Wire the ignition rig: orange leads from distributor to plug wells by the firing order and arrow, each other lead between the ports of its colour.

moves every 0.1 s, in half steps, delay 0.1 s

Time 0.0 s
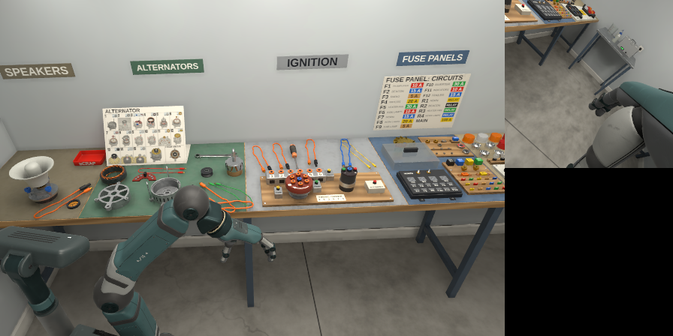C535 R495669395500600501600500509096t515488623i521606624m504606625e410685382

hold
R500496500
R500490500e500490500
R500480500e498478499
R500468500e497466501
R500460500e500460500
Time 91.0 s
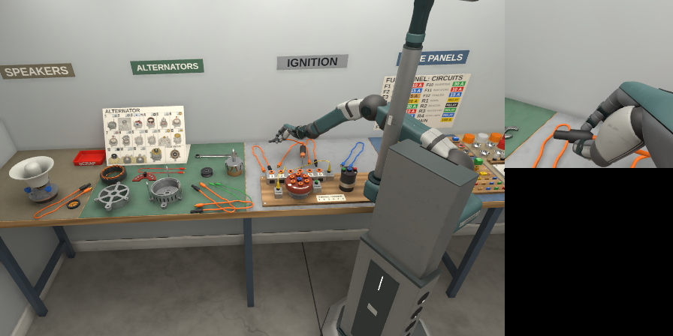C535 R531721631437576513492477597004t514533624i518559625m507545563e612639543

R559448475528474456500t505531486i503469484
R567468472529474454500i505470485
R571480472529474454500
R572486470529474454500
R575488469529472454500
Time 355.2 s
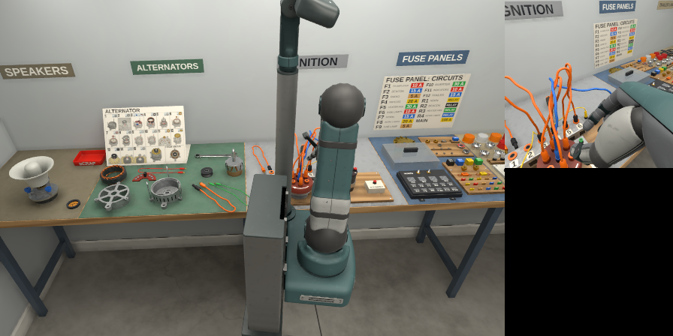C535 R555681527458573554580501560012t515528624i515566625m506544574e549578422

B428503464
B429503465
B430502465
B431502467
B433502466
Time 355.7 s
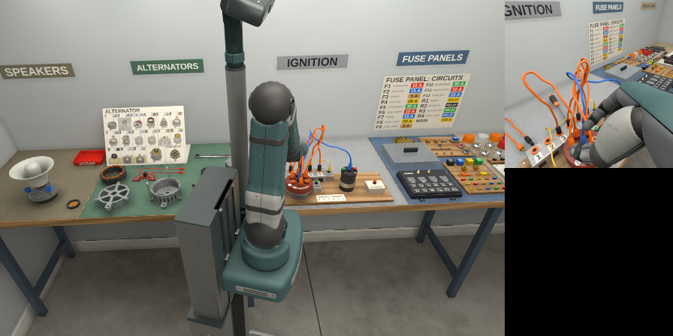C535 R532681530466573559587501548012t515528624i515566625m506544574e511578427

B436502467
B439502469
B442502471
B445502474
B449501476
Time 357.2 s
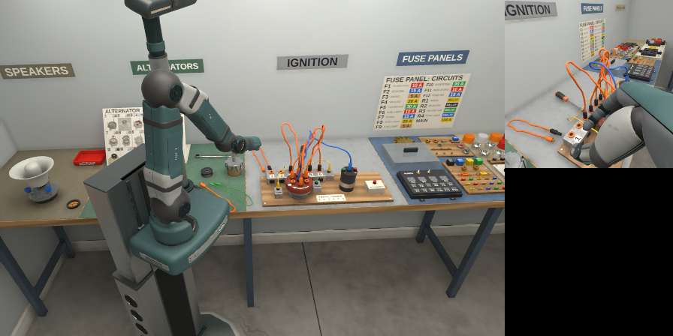C535 R493681543482573566597501526012t515528624i515566625m506544574e445578450

hold
hold
hold
hold
hold
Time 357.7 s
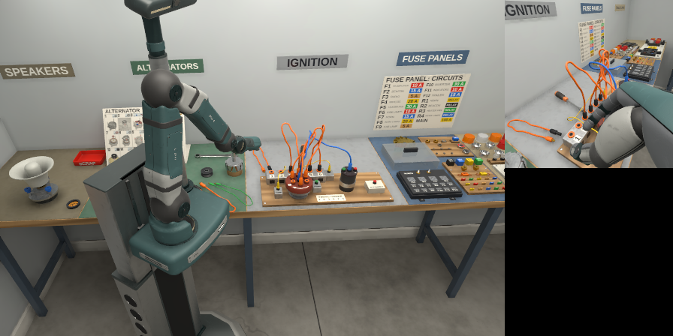C535 R493681543482573566597501525012t515528624i515566625m506544574e444578450

R503504504i500499500
R512528530498498499500
R525556559496494498500
R534574576495494497500
R537576580495494497500
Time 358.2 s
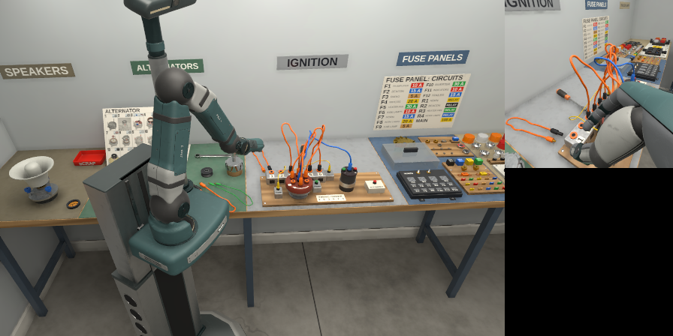C535 R497690552481575564596501528012t515528624i515566625m506544574e450581460

R535576579495494497500
R533576578495494497500
R535578579495494497500
R537578580496494498500
R536576577496494498500
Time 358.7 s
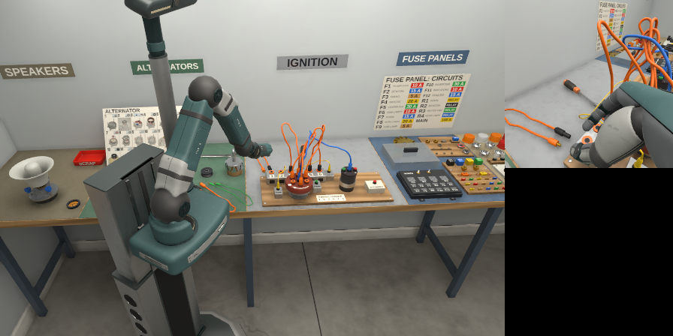C535 R506711574478578558594501534012t515528624i515566625m506544574e465597487

R536576577497494496500
R536576577497494496500
R535572575496496498500
R532560562496496498500
R526546548496496498500
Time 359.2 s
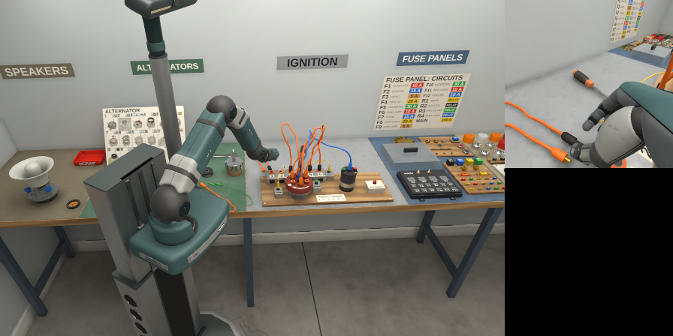C535 R515732595477581554592501539012t515528624i515566625m506544574e474620504

R515526525
hold
R503498499
hold
R499504502
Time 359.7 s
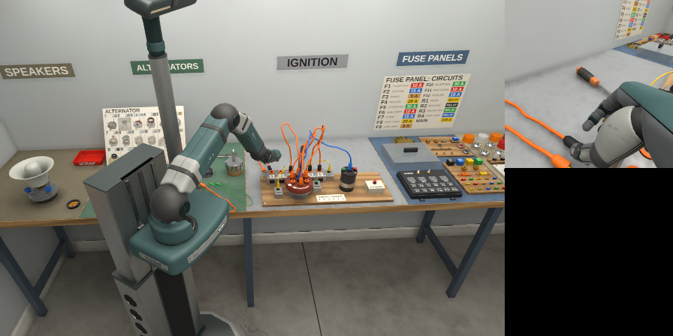C535 R518737600477582552592500540012t515528624i515566625m506544574e476629508

R487524509500498500500
R474544516501496498500
R473552518501494498500
R479550516
R488540507502498501500
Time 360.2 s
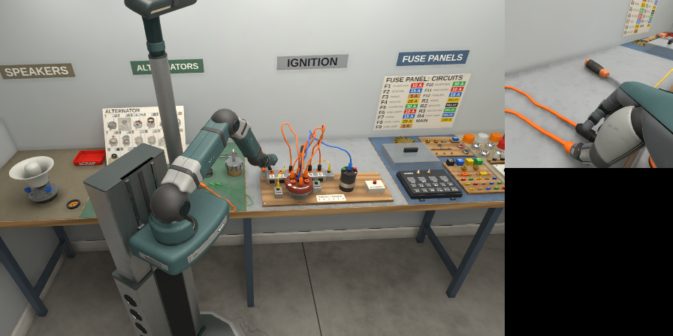C535 R513746604476582552590500543012t515528624i515566625m506544574e475635512

R496530500
R498518499500500500500
hold
R500504500i499504501
hold
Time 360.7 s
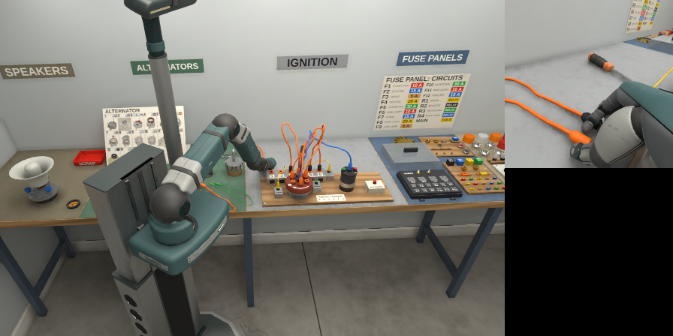C535 R512751604476582553590499543010t515528624i516562625m506544574e475641514

Rt500505500i500499501
R500508500i500497501
R500510500t500506500i500496500
Rt500501500i500495500
Rt500504499i500497499m500499499
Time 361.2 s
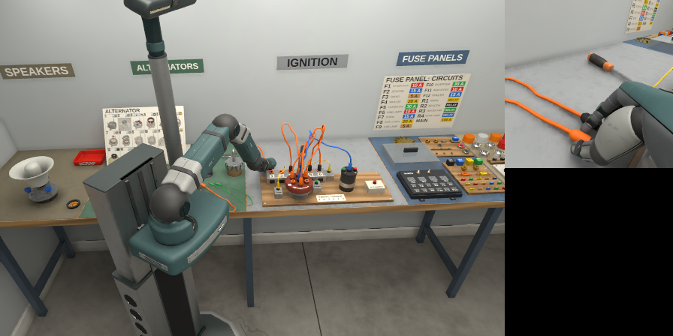C535 R512751604476582553590499543006t516531625i516560626m506544574e476641514

Rt500508498i501493498m500500497
R497508501t499509497i501493497
Rt499510497i501492497m500500497
Rm500500497
Rt499509498m500500497
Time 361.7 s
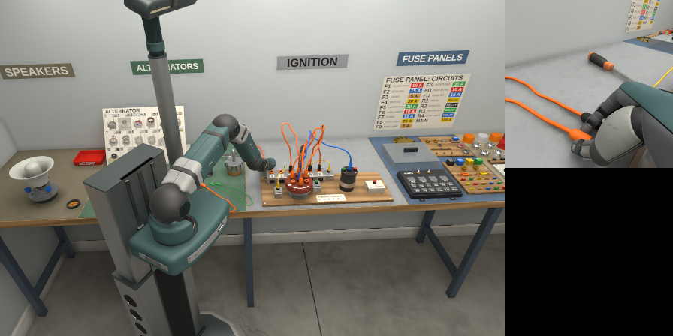C535 R512751604476582552590499543004t516532624i516558625m506544571e475641514

R500504500
R502496501496498498500m500500497
R507486503491494496500
R517476506483486489500t499508498i501493498m500500497
R524476510472476484500t501505499i501496499m500500497
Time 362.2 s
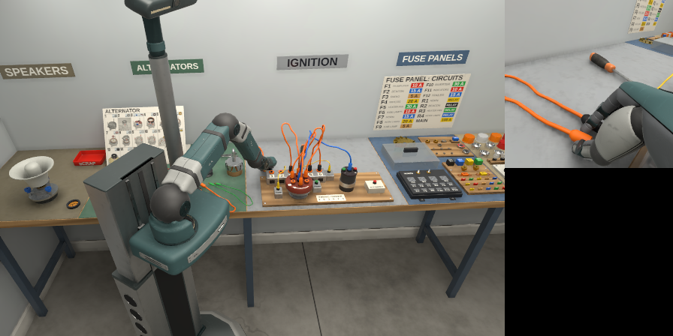C535 R513750605476585547589499546004t514532624i516558625m506544567e475640513

R529484514466468479500m500500499
R532492517466460475500m500500501
R531496519467452471500
R527498522469448467500
R522500524474444463500
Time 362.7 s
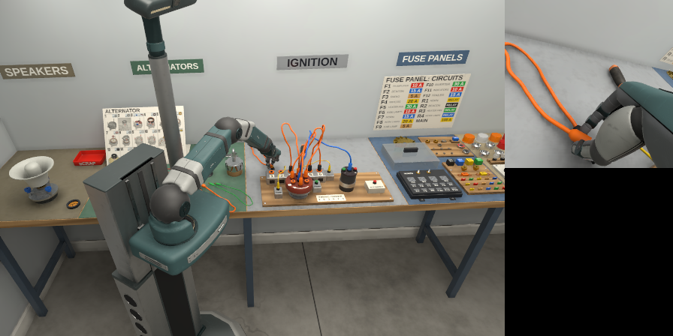C535 R521747608487599512566499576005t515531625i516558625m507544567e477644514

R519500525479440461500
R515502525482440458500
R512500526487442458500
R508502524492446456500
R507504523495450455500t500507498i500495498
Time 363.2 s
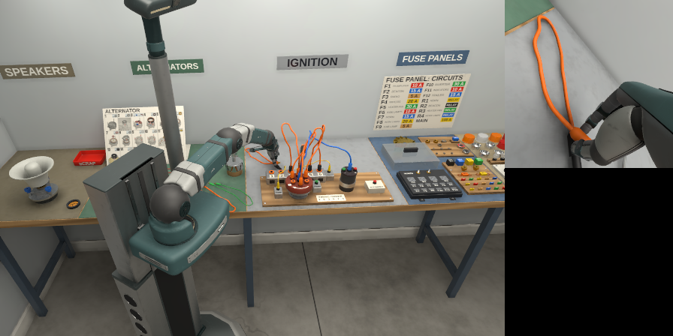C535 R527747614525597497516499599005t515531625i516558625m507544567e477656516

R504504524499454455500t501508498i501494498m500500499
R502506523505458453500t501509498i501493498
R498506521508464455500i501492498m500500498
R497504521510468456500t500506498i500494498
R497514521512472457500t500504499i500496499m500500499
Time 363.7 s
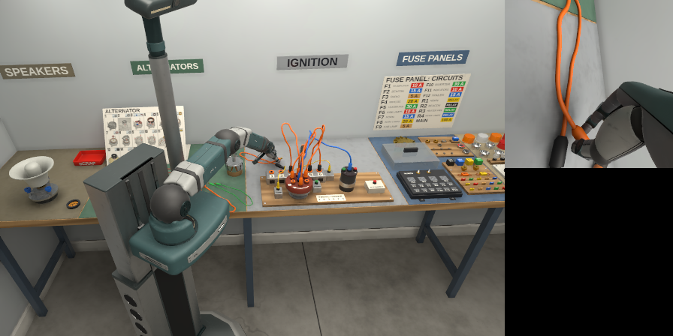C535 R529747621561578516476499597004t515532625i516559625m507544565e475658517

R496524518513478460500t500505499m500500501
R497524512510486476500m500500502
R498518504504496491500
R498510499
R498502499500500500500
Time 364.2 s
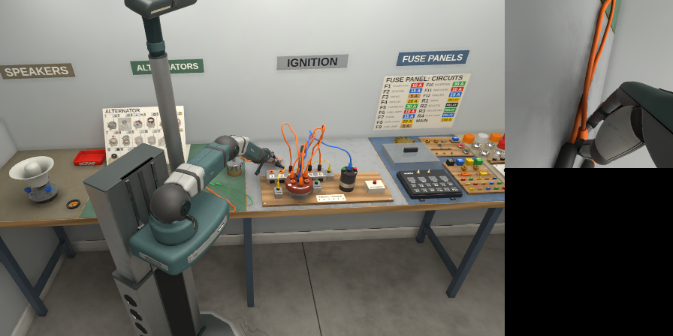C535 R529751625574560530462499593005t515532625i516559626m507544567e473665518

hold
hold
hold
hold
R500502500
hold
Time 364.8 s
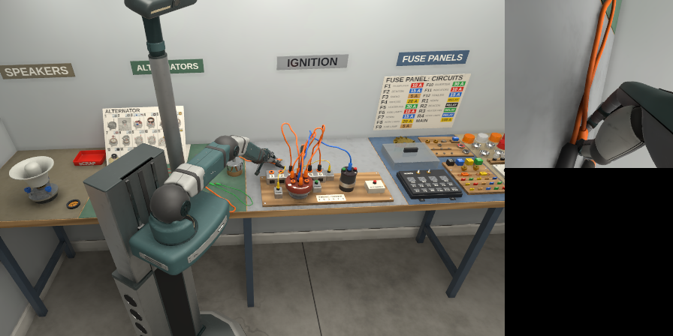C535 R529751625574560530462500593005t515532625i516559626m507544567e473665518

hold
hold
Rt501508497i501491497m500499501
R500496500t502513496i503486495m500499500
R499478502t502516495i503484494m500500498
R498456504502498496500
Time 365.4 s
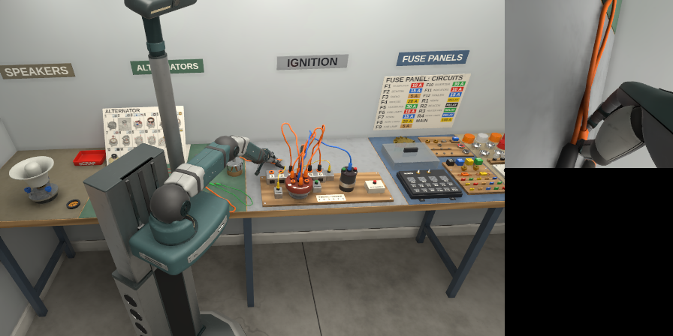C535 R529751625574560530462500593003t515533624i516559625m507544567e473665518

R498432504506496492500m500500497
R497414501510496489500m500501498
R496402498511496486500m500501498
R498398495513494482500t502517494i502483493
R497396492514494480500t502515495i502485494
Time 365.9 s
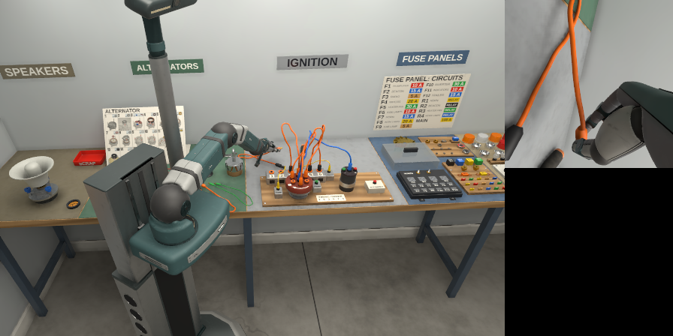C535 R529732626578551536460497591003t515533624i516558625m507545564e472649517

R497394492513496477500
R496394489514496476500t502519494i503482493
R494392486515496474500t502517494i503483494m500500499
R491390482517496470500t502519493i503482493
R490390480517496468500t503522492i504479491
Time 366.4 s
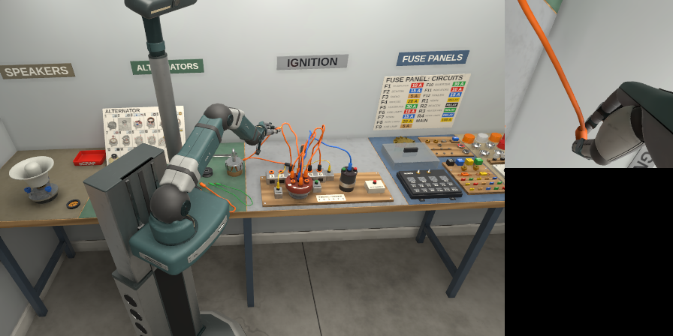C535 R527702623585528546454494589004t515533624i516558625m507545563e470629512

R489390477518498467500t504525490i505476489
R487390476518500467500t504528488i505473487
R488392474517500466500t504531486i506470485
R488396470517502466500t505532485i507469483
R488400465517504468500i506469483
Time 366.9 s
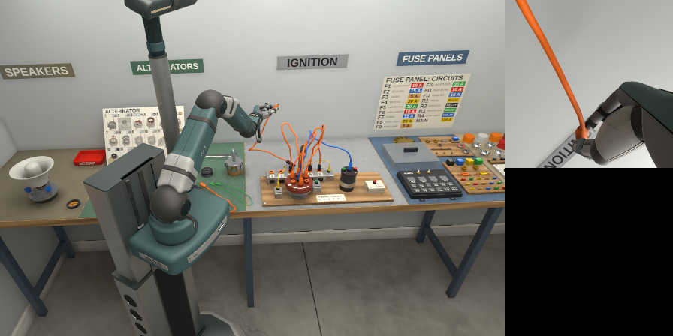C535 R524670617587493549451494587003t515534624i516558625m507545562e466614504

R489402463517504468500
R488404461517506468500
R487406458517506470500
R485410457515508474500
R482412454515508474500
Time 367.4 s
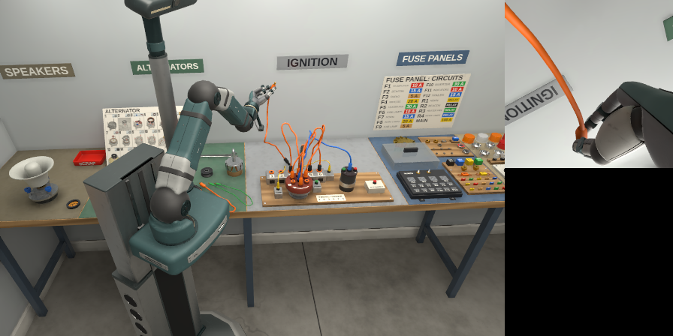C535 R520642607582460541453495588002t515534624i516558625m507545562e462603496

R476420448513506477500
R469428445509506482500
R462436441505504485500
R458444440504504487500
R460462436504502491500
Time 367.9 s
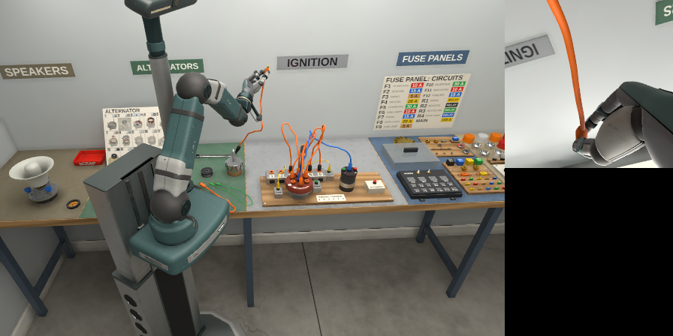C535 R511620592574442532457495590002t515534624i516558625m507545562e456592485

R462484435503502493500
R465504439
R470520443501500498500
R474528448
R476528453502498501500
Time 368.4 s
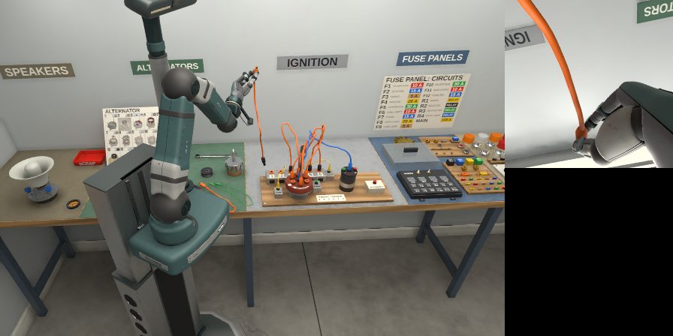C535 R501616575571437531457496590002t515534624i516558625m507545562e451585473

R485518471
hold
Rt505529488i506471486
Rt504521492i504478490
Rt503514495i503485494m500500499
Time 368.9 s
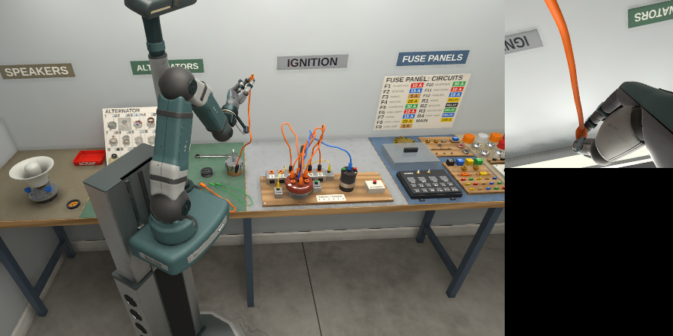C535 R497620568571437531457495590003t515534624i516558625m507545562e450584471

hold
Rt502515495
Rm500500501
R500500500
hold
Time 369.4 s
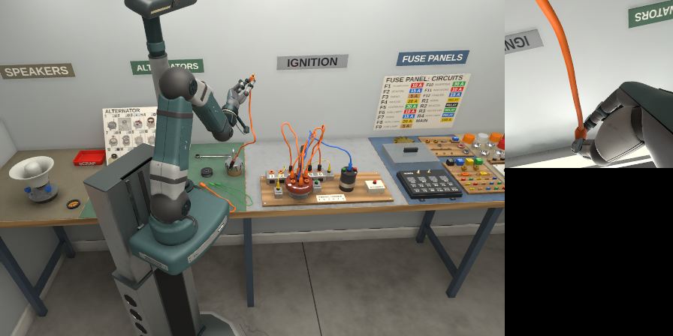C535 R498620568571437531457495590004t516533624i517558625m507545562e450584471

hold
hold
hold
hold
hold
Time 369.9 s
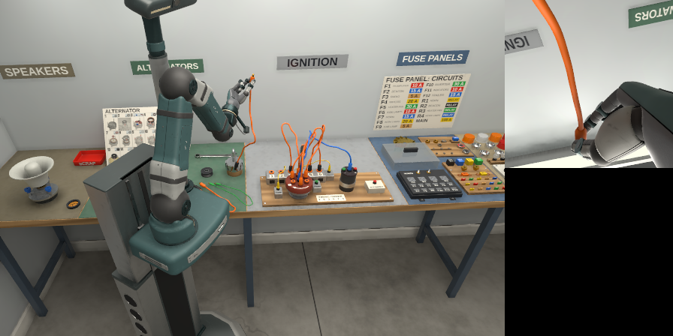C535 R498620569571437531457495590004t516533624i517558625m507545563e450584471

hold
hold
hold
hold
hold
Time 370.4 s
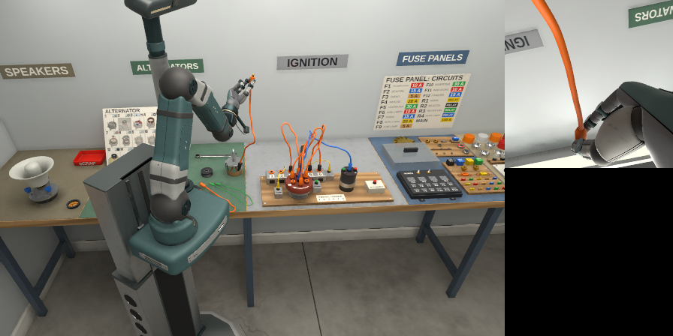C535 R498620569571437531457495590004t516533624i517558625m507545563e450584471

hold
hold
hold
hold
hold
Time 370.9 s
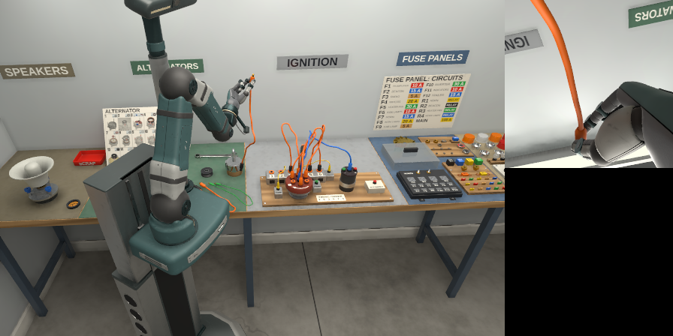C535 R498620569571437531457495590004t516533624i517558625m507545563e450584471

hold
hold
hold
hold
hold
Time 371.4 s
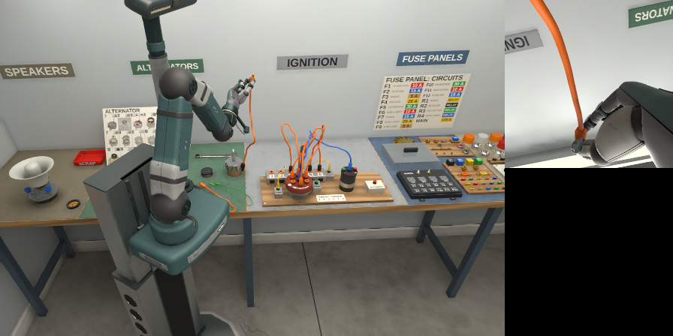C535 R498620569571437531457495590004t516533624i517558625m507545563e450584471

hold
hold
hold
hold
hold
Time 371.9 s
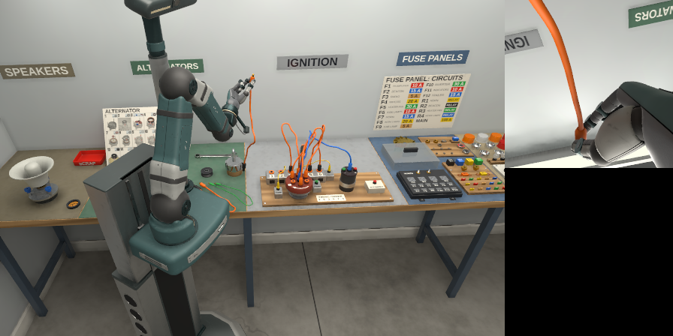C535 R498620569571437531457495590004t516533624i517558625m507545563e450584471

hold
hold
hold
hold
hold
